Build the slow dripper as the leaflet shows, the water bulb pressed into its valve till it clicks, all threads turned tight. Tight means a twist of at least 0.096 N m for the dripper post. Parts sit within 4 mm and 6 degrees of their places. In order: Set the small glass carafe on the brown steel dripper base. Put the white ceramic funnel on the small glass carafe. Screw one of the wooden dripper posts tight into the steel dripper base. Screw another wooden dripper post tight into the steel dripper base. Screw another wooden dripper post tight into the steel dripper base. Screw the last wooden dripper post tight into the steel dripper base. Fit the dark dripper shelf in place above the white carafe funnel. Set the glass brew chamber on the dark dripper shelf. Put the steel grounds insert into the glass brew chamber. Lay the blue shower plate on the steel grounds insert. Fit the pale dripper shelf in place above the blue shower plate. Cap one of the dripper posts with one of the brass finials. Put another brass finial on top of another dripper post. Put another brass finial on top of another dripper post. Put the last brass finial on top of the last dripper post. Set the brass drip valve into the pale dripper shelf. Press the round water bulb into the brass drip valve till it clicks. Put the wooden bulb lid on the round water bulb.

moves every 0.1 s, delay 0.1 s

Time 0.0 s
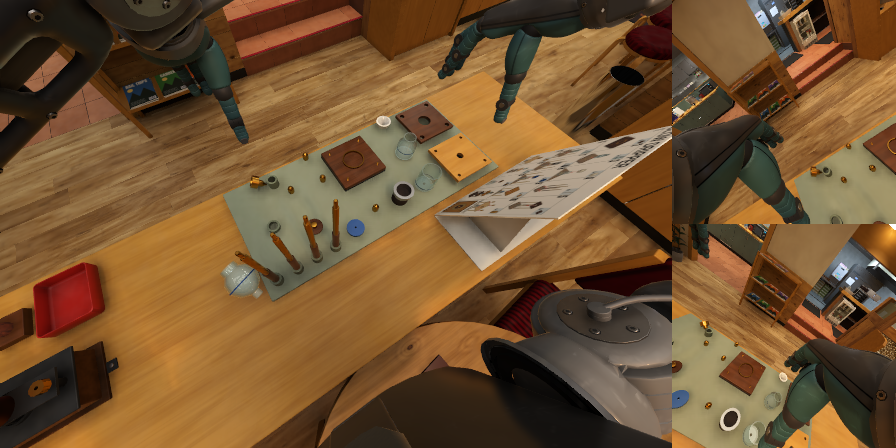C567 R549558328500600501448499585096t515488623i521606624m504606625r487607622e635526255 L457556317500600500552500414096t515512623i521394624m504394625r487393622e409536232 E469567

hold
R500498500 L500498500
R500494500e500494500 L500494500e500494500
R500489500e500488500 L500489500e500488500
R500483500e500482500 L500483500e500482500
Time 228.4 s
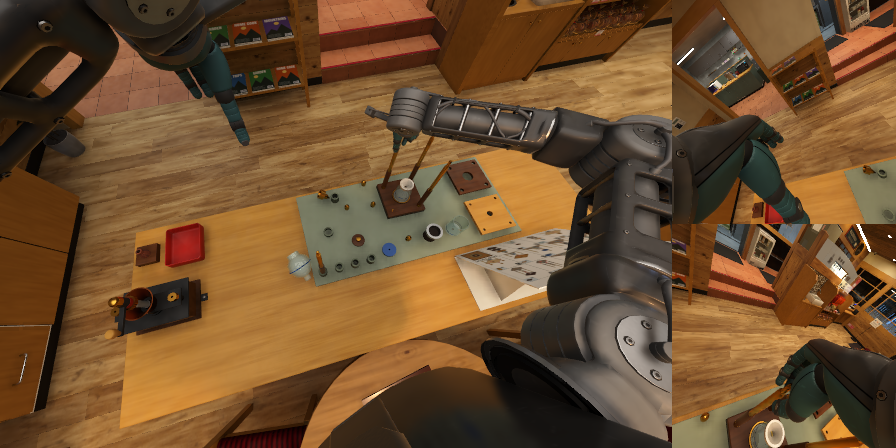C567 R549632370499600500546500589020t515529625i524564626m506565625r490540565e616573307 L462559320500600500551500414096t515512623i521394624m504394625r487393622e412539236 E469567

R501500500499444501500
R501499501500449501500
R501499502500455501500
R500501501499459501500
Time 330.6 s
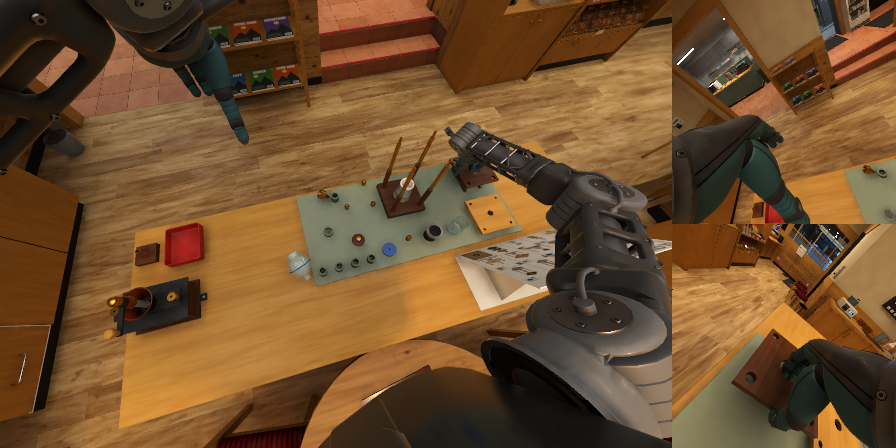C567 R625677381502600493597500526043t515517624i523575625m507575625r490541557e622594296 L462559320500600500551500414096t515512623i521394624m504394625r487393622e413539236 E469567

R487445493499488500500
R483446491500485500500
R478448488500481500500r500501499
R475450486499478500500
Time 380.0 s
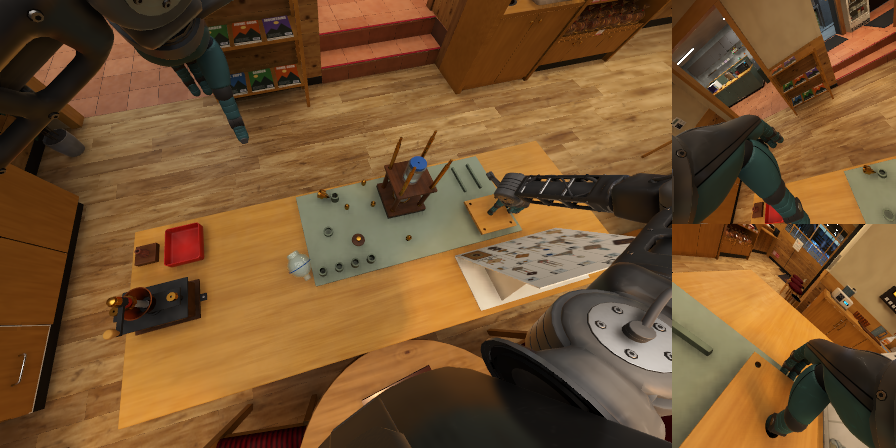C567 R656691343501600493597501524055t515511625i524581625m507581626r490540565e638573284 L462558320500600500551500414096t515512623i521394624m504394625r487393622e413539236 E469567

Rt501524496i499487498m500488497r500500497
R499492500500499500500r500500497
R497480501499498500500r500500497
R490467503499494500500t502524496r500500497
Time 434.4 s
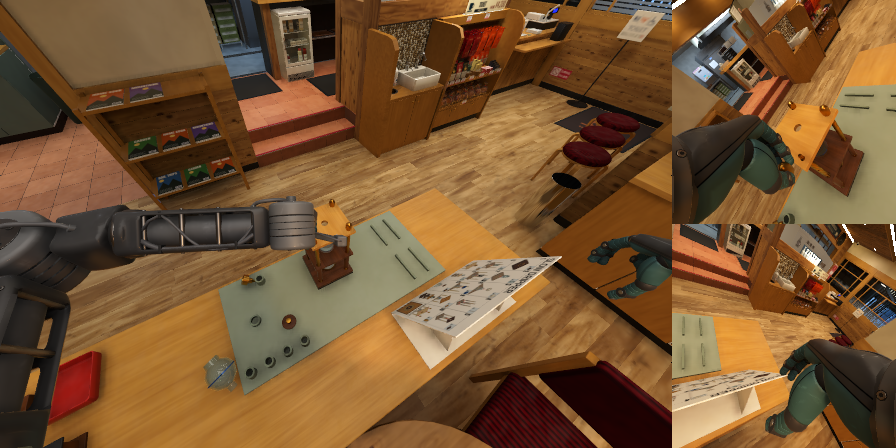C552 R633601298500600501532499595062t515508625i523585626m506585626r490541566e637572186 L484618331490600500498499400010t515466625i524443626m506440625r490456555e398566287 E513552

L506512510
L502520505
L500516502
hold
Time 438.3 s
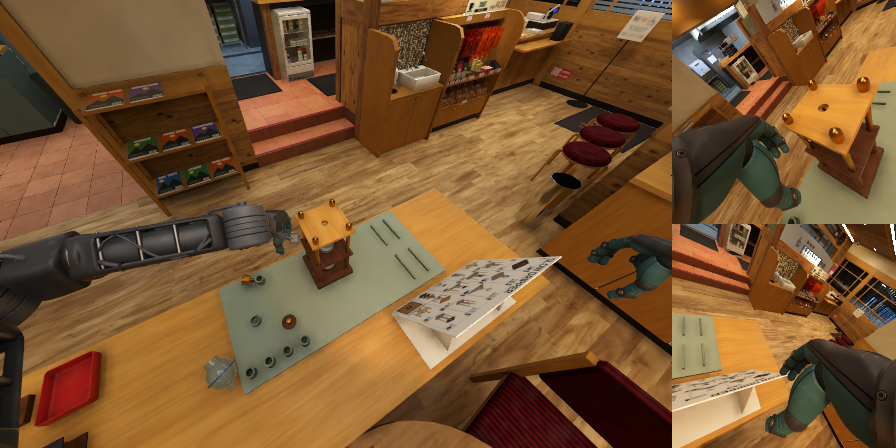C552 R633601297500600501532499595062t515508625i523585626m506585626r490541566e637572186 L462631337501600500500500400054t515488624i524419626m506418625r490460566e378574273 E513552

L456532501501498494500
L458536500500498494500
L459538500500498494500
L461539500500498494500
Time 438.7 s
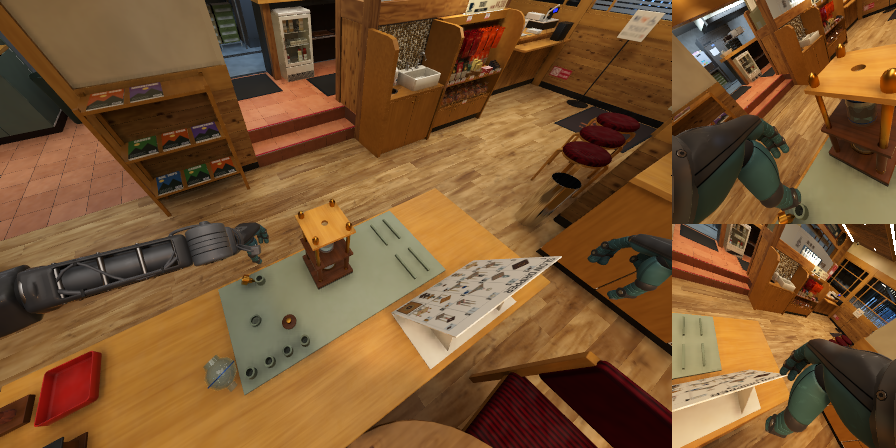C552 R633601297500600501532499595062t515508625i523585626m506585626r490541566e637572186 L444645337510599501503500400054t515488624i524419626m506418625r490460566e366577259 E513552

L462540500501498494500
L463541501501498494500
L463541500500498495500
L464541500500497495500
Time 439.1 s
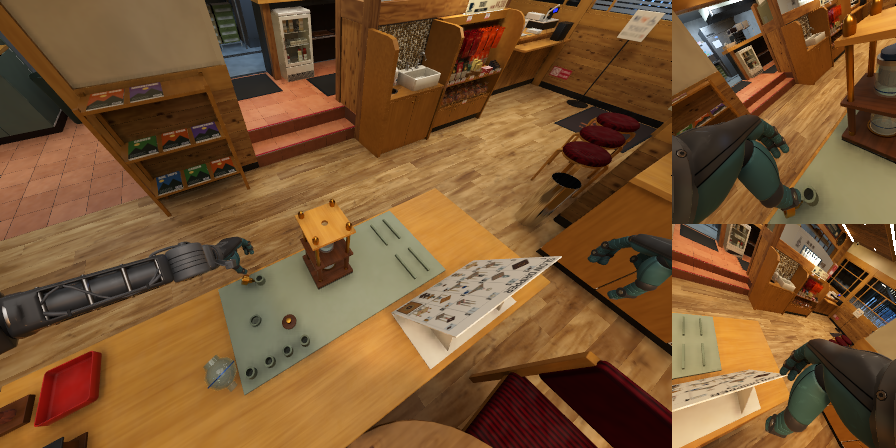C552 R633601297500600501532499595062t515508625i523585626m506585626r490541566e637572186 L428662337519598502505501400054t515488624i524419626m506418625r490460566e362579250 E513552

L468541500500497494500
L479537500500498495500
L490529501501499497500e505506508
L497516501
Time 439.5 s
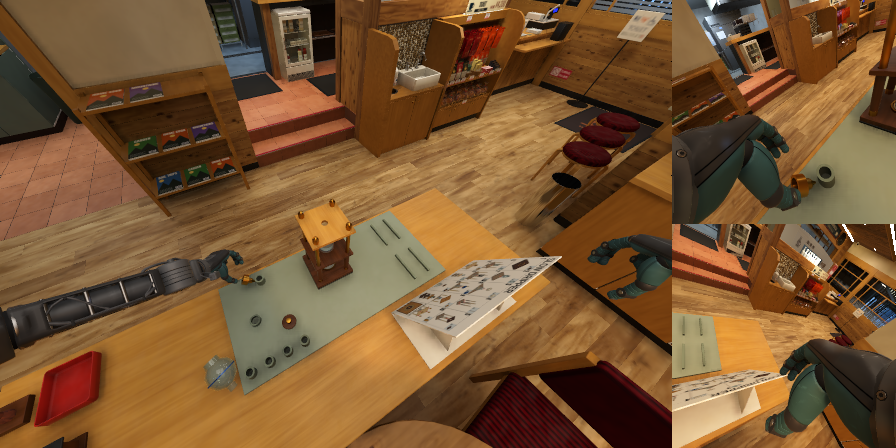C552 R633601297500600501532499595062t515508625i523585626m506585626r490541566e637572186 L415679337527596502509500400054t515488624i524419626m506418625r490460566e361582249 E513552

L500505500500500499500
hold
hold
hold
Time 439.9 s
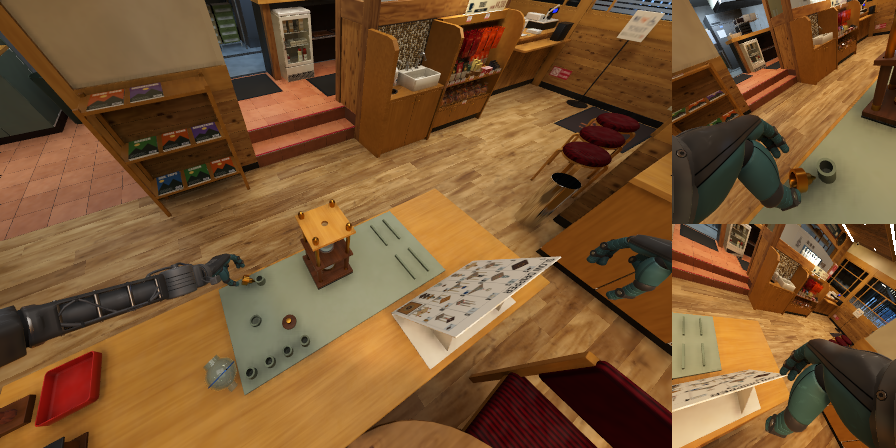C551 R632601299500600501532499595062t515508625i523585626m506585626r490541566e635572188 L413683340529596502509500400054t515488624i524419626m506418625r490460566e361583253 E513552

hold
hold
L501507501500500501500
L502515501
L502520500
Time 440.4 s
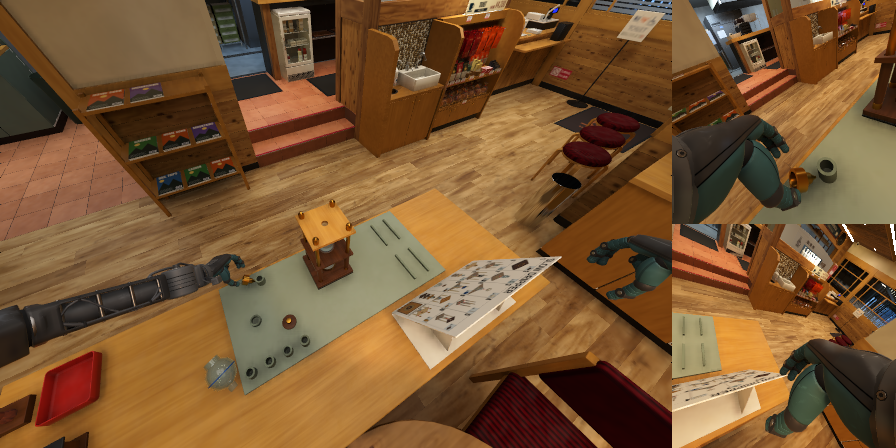C551 R632600299500600501532499595062t515508625i523585626m506585626r490541566e635572188 L413685340528596502509500400054t515488624i524419626m506418625r490460566e361583254 E513552

L501521499
L500519500
L501516500
L500509500
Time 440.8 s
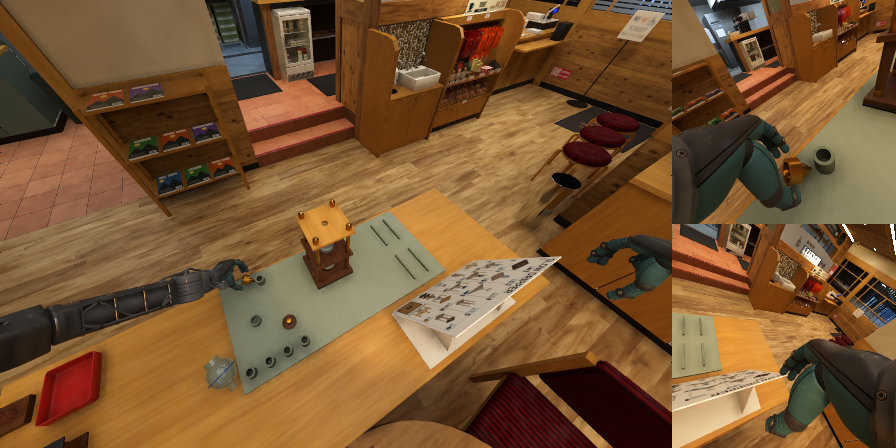C551 R632600299500600501532499595062t515508625i523585626m506585626r490541566e635572188 L414693340528596502509500400054t515488624i524419626m506418625r490460566e364587257 E513552

hold
hold
hold
L500500500t500495500i500505500m500505500
hold
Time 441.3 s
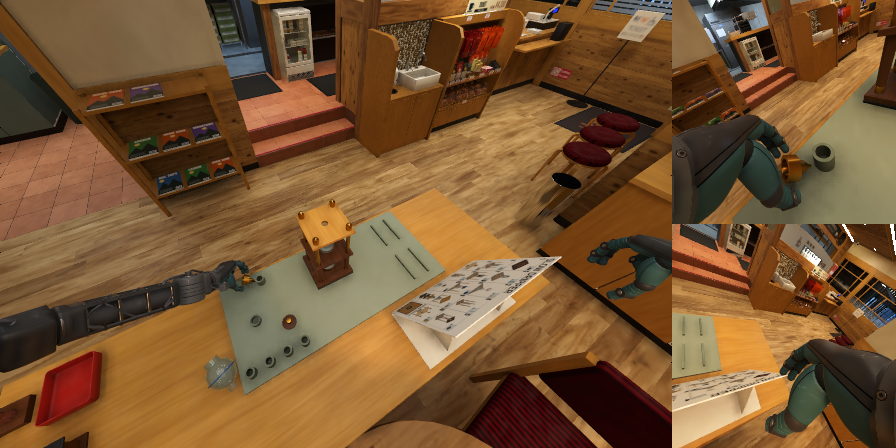C551 R632600299500600501532499595062t515508625i523585626m506585626r490541566e635572188 L414694340528596502509500400054t515488624i524419626m506419625r490460566e364589257 E513552

Lt500495500i500505500m500505500
Lt500496500i500506500m500505500
Lt500496500i500506500m500505500
Lt500496500i500506500m500505500
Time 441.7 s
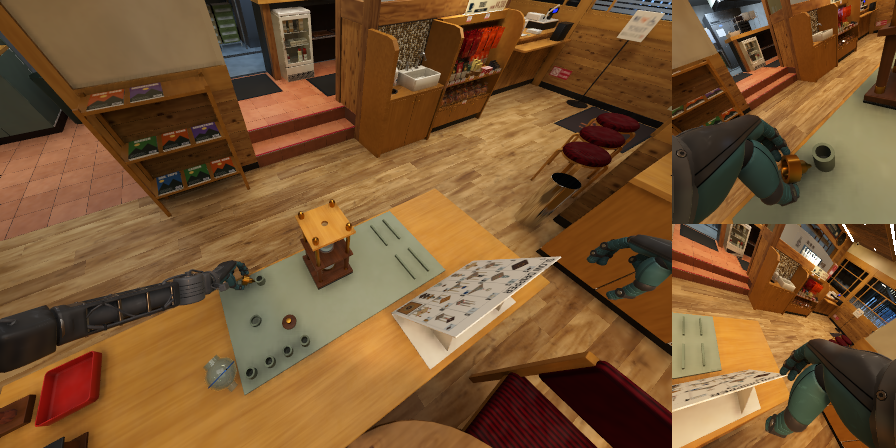C551 R632600299500600501532499595062t515508625i523585626m506585626r490541566e635572188 L414694340528596502509500400041t515482624i524427626m506426625r490460566e364589257 E513552

Lt500496500i500506500m500504500
Lt500496500i500506500m501504500
Lt500501500i500501499m501504500
Lm500504500
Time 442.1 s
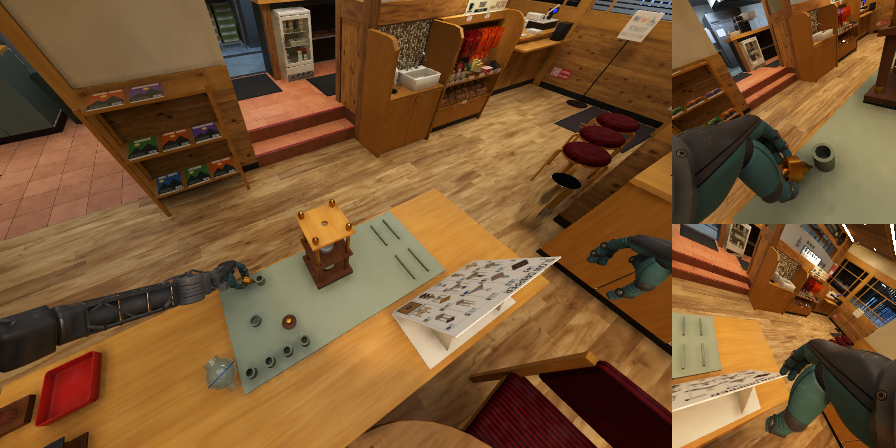C551 R632600299500600501532499595062t515508625i523585626m506585626r490541566e635572188 L414694340528596502509500400033t515479625i524431626m506431625r490460566e364589257 E513552

Lm500505500
Lt500496499i500502500m500501500
Lt501489498i499504500m500502499r500499499
Lr500500497
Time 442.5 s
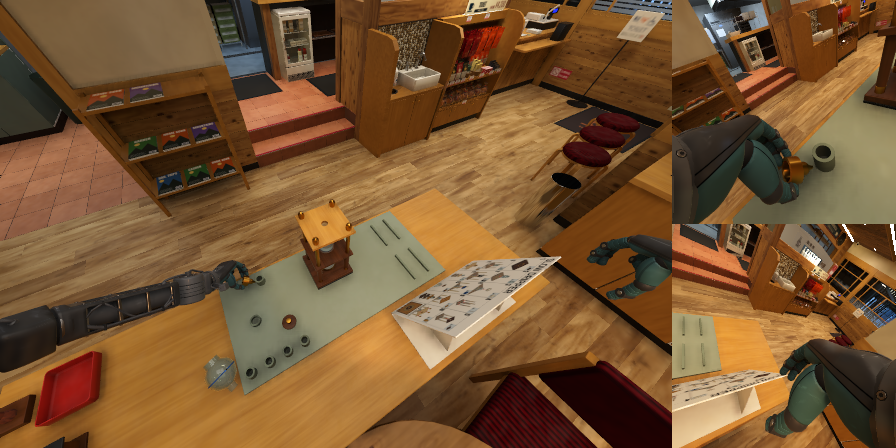C551 R632600299500600501532499595062t515508625i523585626m506585626r490541566e635572188 L414694340528596502509500400033t515480624i524431625m507433626r490460566e364589257 E513552

Lt501490499i499505499m500504499
Lt501490498i499507498m500504498r500500497
L500498500t500489498i499508498r500500497
L500488500500500501500t500488498i499509498m500505499
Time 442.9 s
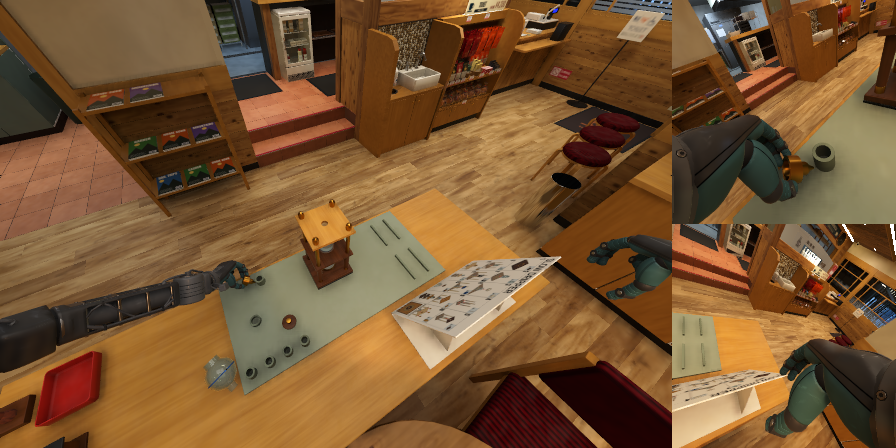C551 R632600299500600501532499595062t515508625i523585626m506585626r490541566e635572188 L414694340528596502509500400029t515477624i524431626m506435624r490460562e364589257 E513552

L501474501t501488498m500504499r500500497
L504459502501501502500
L508451502501502504500i499509498r500499497
L514448502501504506500t503486497i499510497m500505498
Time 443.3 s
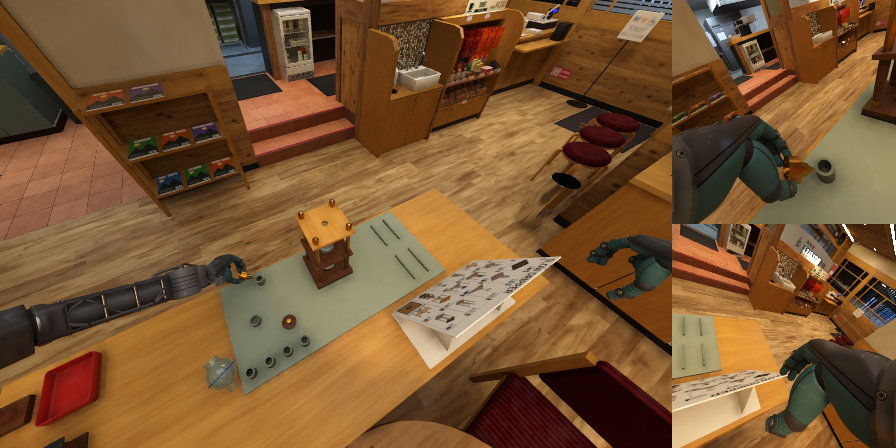C551 R632600299500600501532499595062t515508625i523585626m506585626r490541566e635572188 L415682340525597503508501400028t514477624i524431626m506435625r490460559e362584255 E513552

L519449503502505508500t503484496i498511497
L523451505502506510500t503483496m499506498r500499499
L527453506502507512500i498511497
L530454506503508514500r500499499e507491516
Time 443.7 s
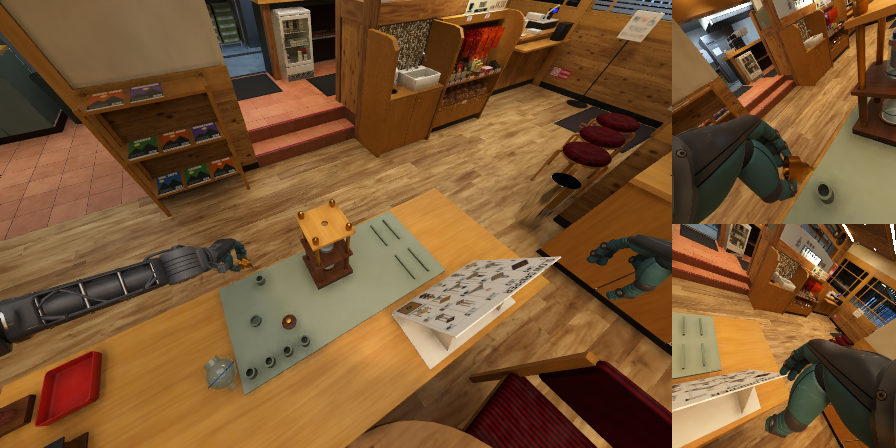C551 R632600299500600501532499595062t515508625i523585626m506585626r490541566e635572188 L422660341512599504500504400028t514477624i524432625m506436625r490458557e359579252 E513552

L531455506504508514500
L531455507504508515500
L531456506503508515500
L532456506503509514500
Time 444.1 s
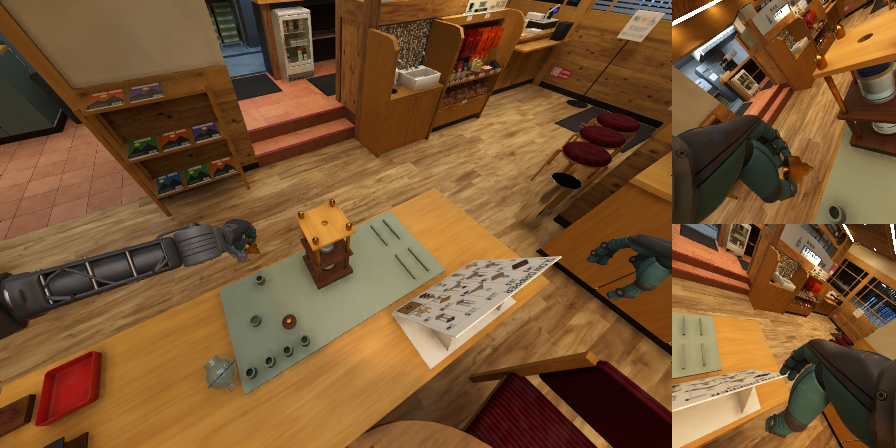C551 R632600299500600501532499595062t515508625i523585626m506585626r490541566e635572188 L434641344492599509487508401028t514477624i524432625m506436625r490458556e363575259 E513552

L532457506503509514500
L535459507503508515500
L538463507503508515500e531484533
L542470508504509515500e537483534
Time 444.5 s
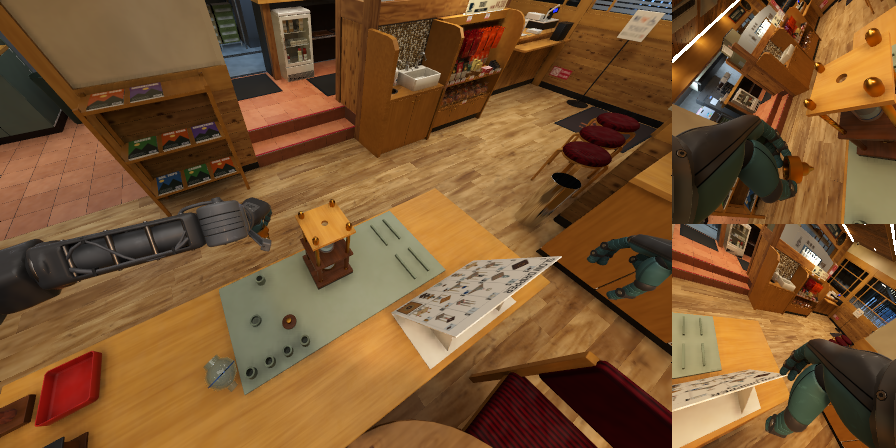C551 R632600299500600501532499595062t515508625i523585626m506585626r490541566e635572188 L448623347472595516473508404028t514477624i524432625m506436625r490458556e372571271 E513552

L546477509504509516500e544485535
L550485510504509516500e549490534
L553491510504509515500e554490531
L553497510503508514500e557493527
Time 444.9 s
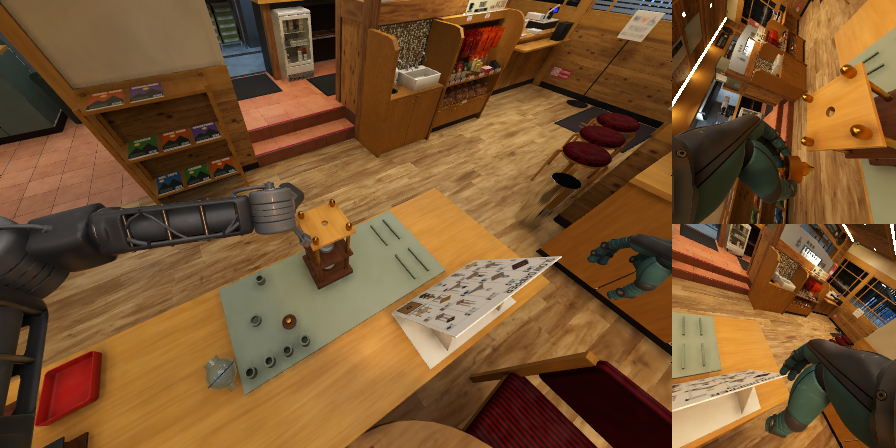C551 R632600299500600501532499595062t515508625i523585626m506585626r490541566e635572188 L467614351454585526459506409028t514477624i524432625m506436625r490458556e390565286 E513552

L552500510503508514500e557496522
L546502509503507512500e551498516
L537505507503506510500e541499510
L522511504502504506500e525501505
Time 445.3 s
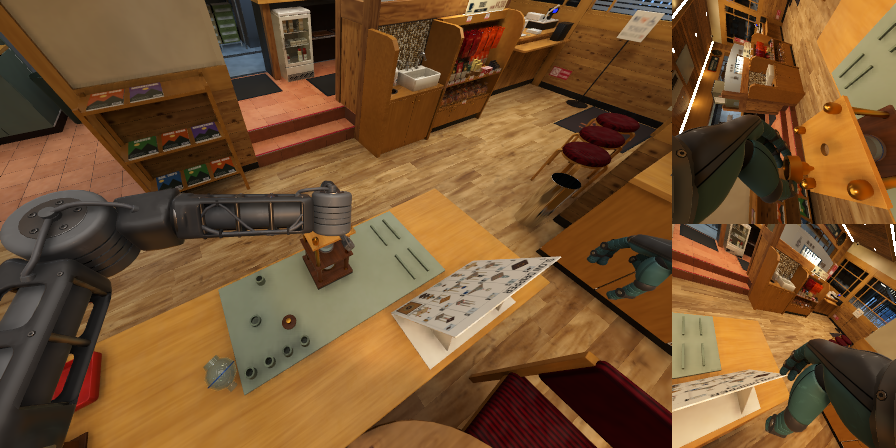C551 R632600299500600501532499595062t515508625i523585626m506585626r490541566e635572188 L487614355442573535449500414028t514477624i524432625m506436625r490458556e413563295 E513552

L510516502501502503500e514507503
L503511501e503506501
Lt502483496i498512496m501504498r500499500e500501500
hold
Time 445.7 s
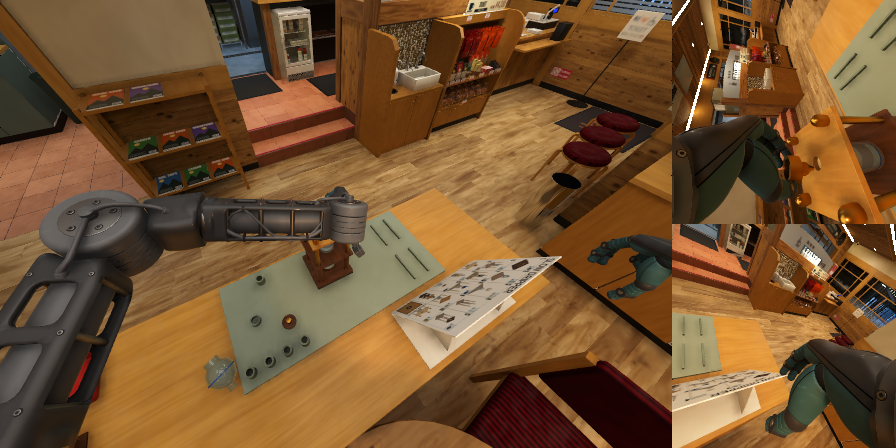C552 R633601297500600501532499595062t515508625i523585626m506585626r490541566e637572186 L493619354439570537447499415028t514477624i524432625m506436625r490458556e422565294 E513552

hold
L500500500
hold
hold
L500501500501500500500
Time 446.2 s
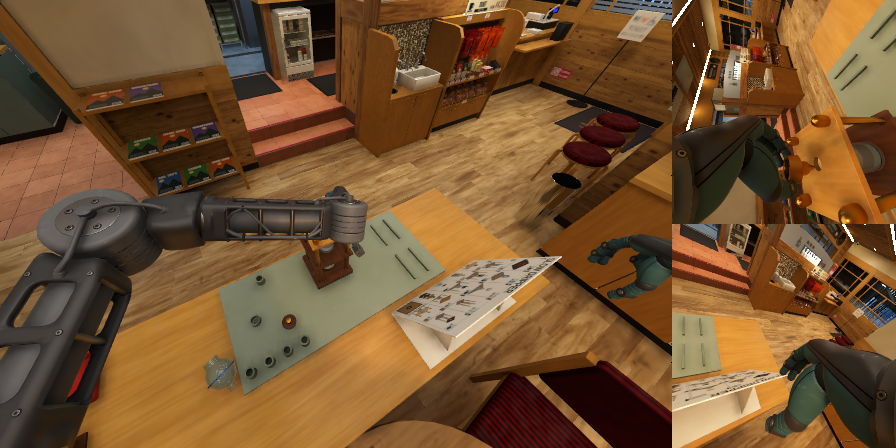C552 R633601297500600501532499595062t515508625i523585626m506585626r490541566e637572186 L493619354440570537447499415028t514477624i524432625m506436625r490457556e422565294 E513552

L500502501503500499500
L500503501505500499500
L499504501505500499500
L499505501504500500500
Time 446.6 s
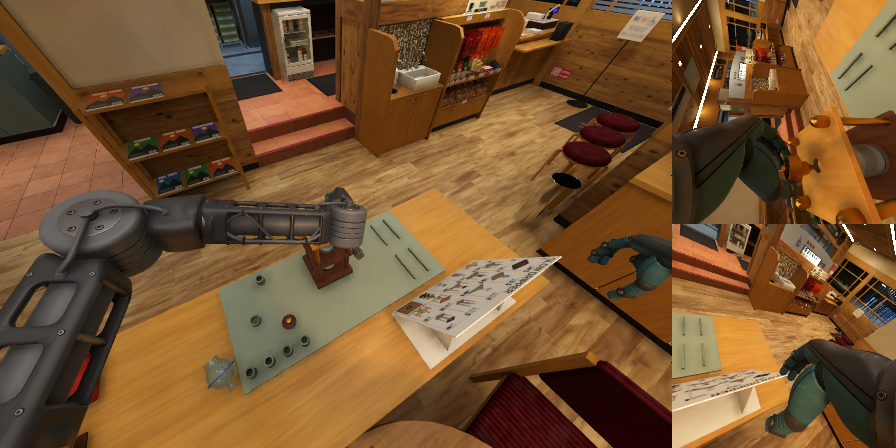C552 R633601297500600501532499595062t515508625i523585626m506585626r490541566e637572186 L493620355440569541447504415028t514477624i524432625m506436625r490457556e422566294 E513552

L500505501502500500500
L500505500
L500505500
L500506500
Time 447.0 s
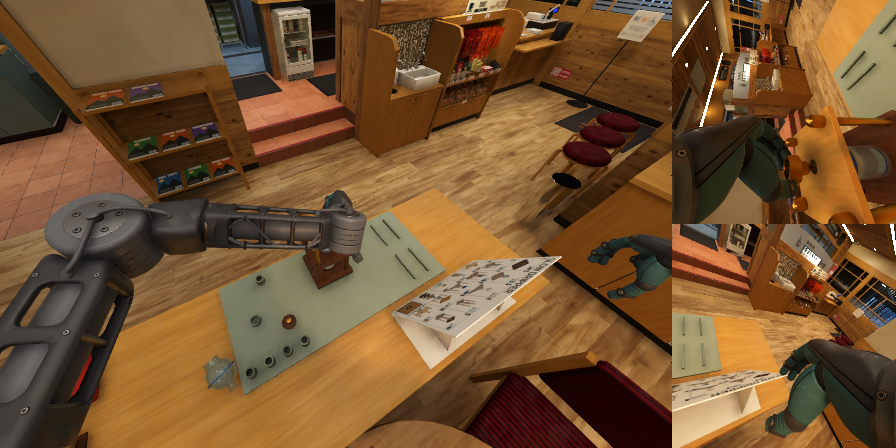C552 R633601297500600501532499595062t515508625i523585626m506585626r490541566e637572186 L493622355440568542447506416028t514477624i524432625m506436625r490457556e422567294 E513552

L500506500
L500505500
L500505501
L500505500
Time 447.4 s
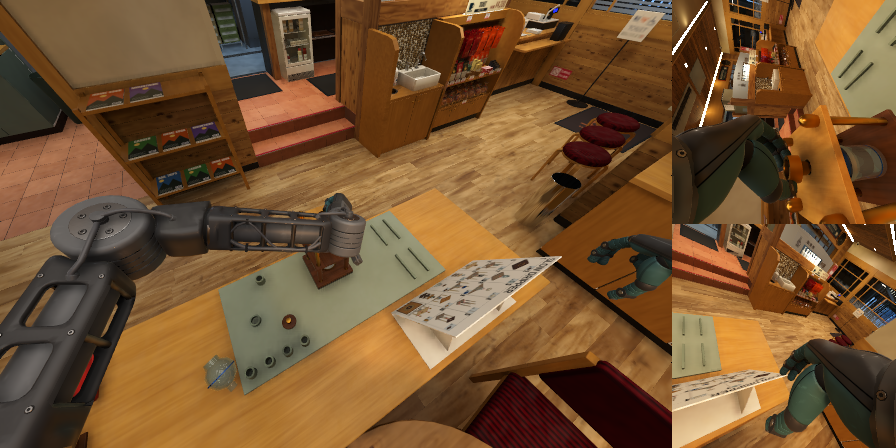C552 R633601297500600501532499595062t515508625i523585626m506585626r490541566e637572186 L493625355440568542447506416028t514477624i524432625m506436625r490457556e422568295 E513552

L500506500
L500506500
L500506500
L500505500
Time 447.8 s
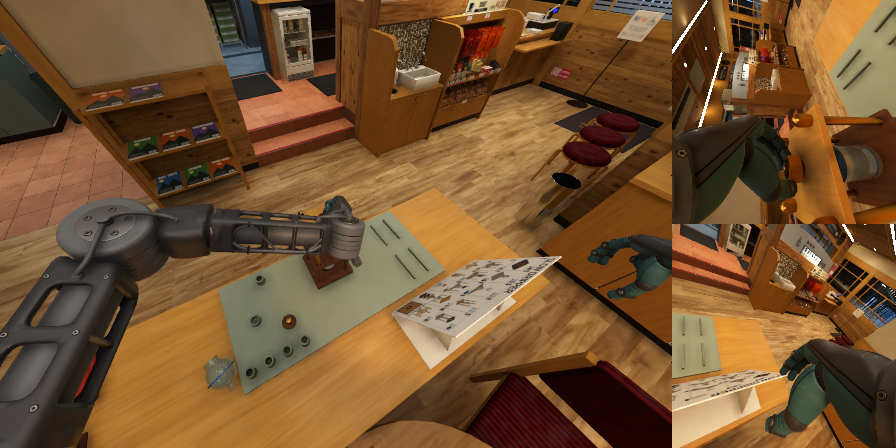C552 R633601297500600501532499595062t515508625i523585626m506585626r490541566e637572186 L493627355440568542447506415028t514477624i524432625m506436625r490457556e423570295 E513552

L500505500
L500504500
hold
L500500500
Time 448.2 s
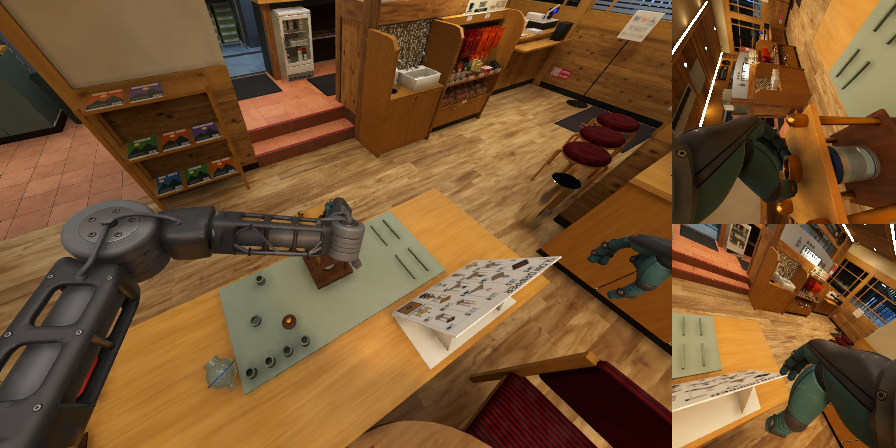C552 R633601297500600501532499595062t515508625i523585626m506585626r490541566e637572186 L493629355440568543447506415028t514477624i523432625m506436624r490457556e423571295 E513552

hold
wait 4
Lt501487497i499510498m500503499
Lt500495499i500504499m500501500
Lt500501500i500499500m500499500
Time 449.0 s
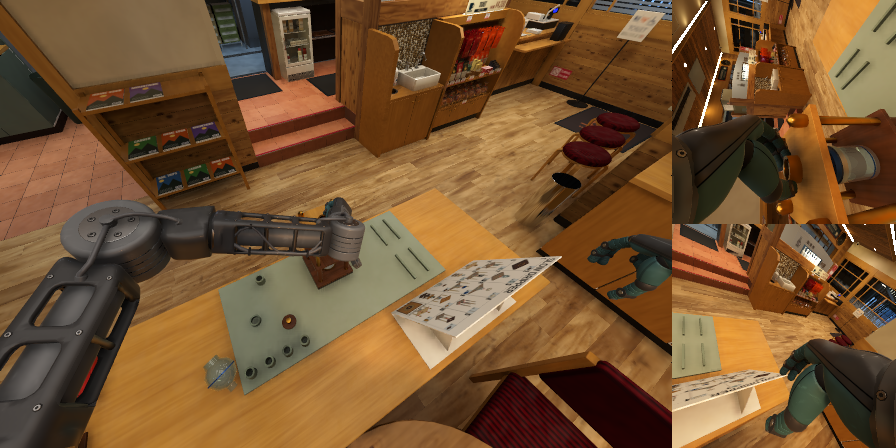C552 R633601297500600501532499595062t515508625i523585626m506585626r490541566e637572186 L493629355440568542447506415028t514477624i524432625m506436624r490457556e423571295 E513552

L500499500t500503500i500497500m500497500
L500492500t500505500i499495500m500494500
L500485500t501509500i500489500m500485501r500502504
L500488500t501506500i500493500m500488500r500503506
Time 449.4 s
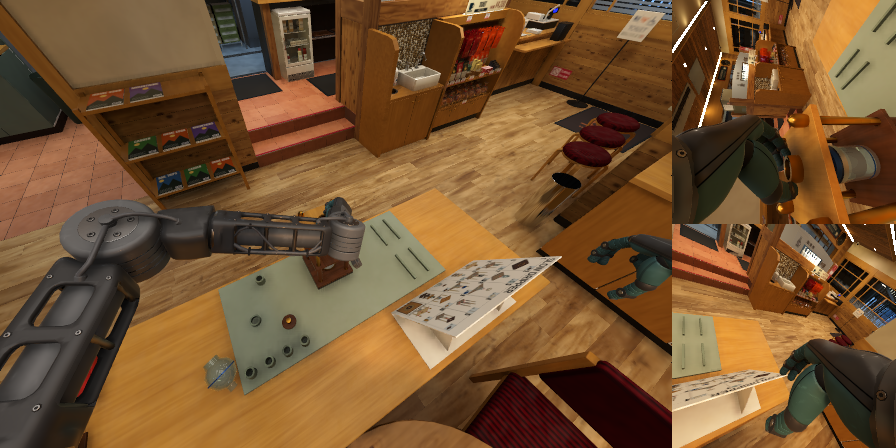C552 R633601297500600501532499595062t515508625i523585626m506585626r490541566e637572186 L493627355440568542447506416035t514480624i524428625m506433624r490457556e423570295 E513552

Li500496500m500492500r500503507
Lm500498500r500501506
hold
L499499500t500505500i500494500m500495500
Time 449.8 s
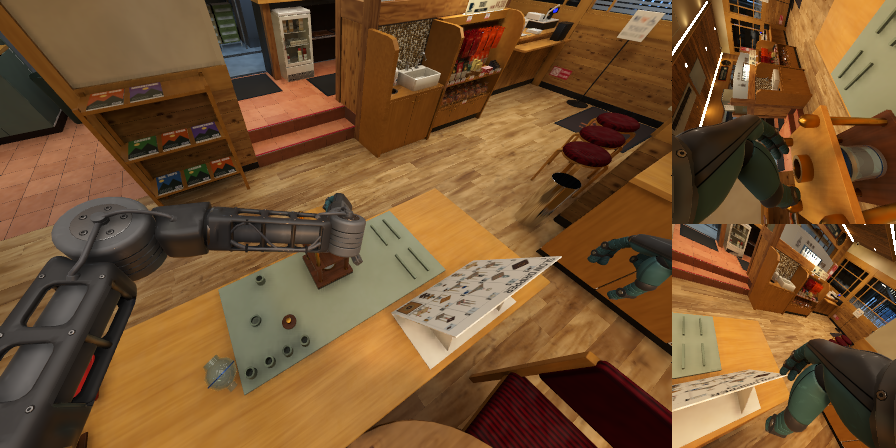C552 R633601297500600501532499595062t515508625i523585626m506585626r490541566e637572186 L493624355440568542447506416050t515486624i524421625m506421625r490460564e422569295 E513552

L495492500500497500500t500517500i500483500m500483500r500500501
L489485499500494500500t500524499i500478500m500475500
L476483497499489500500
L462484495499485500500i500490499e482491496
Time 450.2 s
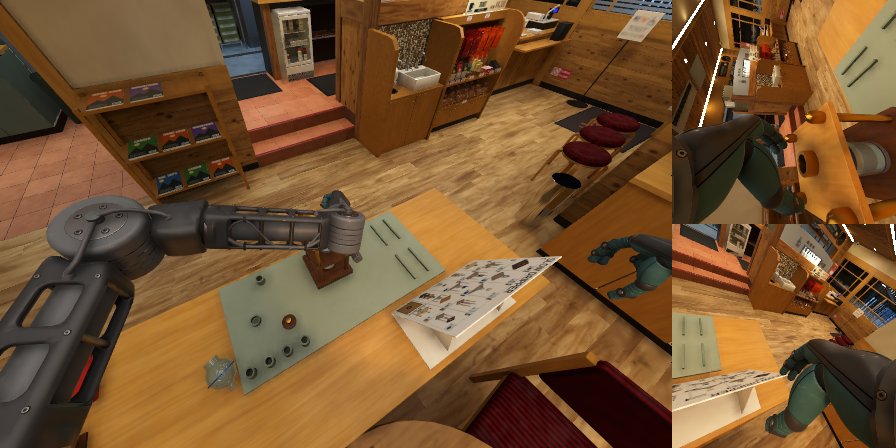C552 R633601297500600501532499595062t515508625i523585626m506585626r490541566e637572186 L491621355439568540450506413082t515501625i524405626m506405626r490460566e421568294 E513552

L453484494499482500500e479492495
L449484494499481501500t500501500e478493494
L448486493498480501500e477495493
L448490492498478500500e476497492
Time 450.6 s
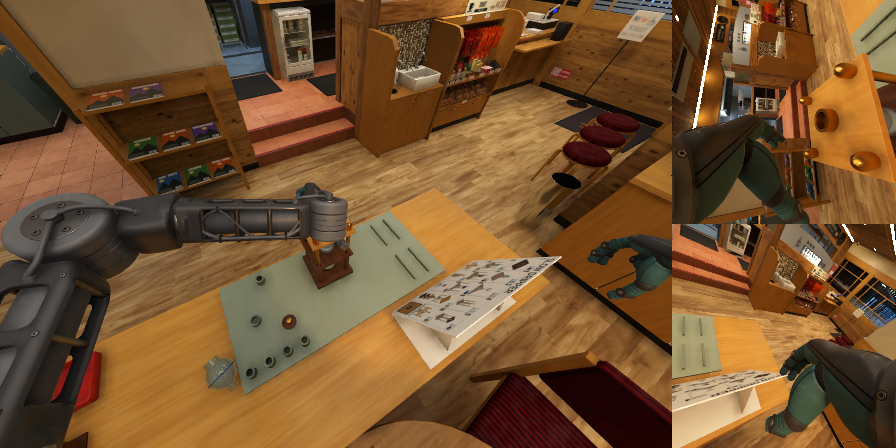C552 R633601297500600501532499595062t515508625i523585626m506585626r490541566e637572186 L472615352431569523473505404096t515511623i524395624m506395625r490460566e412565292 E513552

L448496490498476500500e480500493
L448503488498475501500e481503493
L450513487498474501500e486498494
L453522486498473501500e491491495
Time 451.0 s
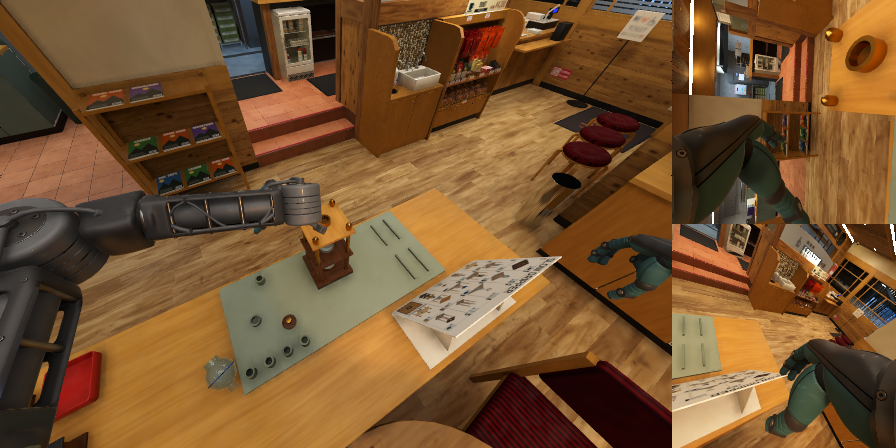C552 R633601297500600501532499595062t515508625i523585626m506585626r490541566e637572186 L449613346428569497506502400096t515512623i524395624m506395625r490460566e403564289 E513552

L457528485498474501500e497488497
L460533484498474501500e498493498
L463536483498474500500e496506499
L465538482499474500500e496512500
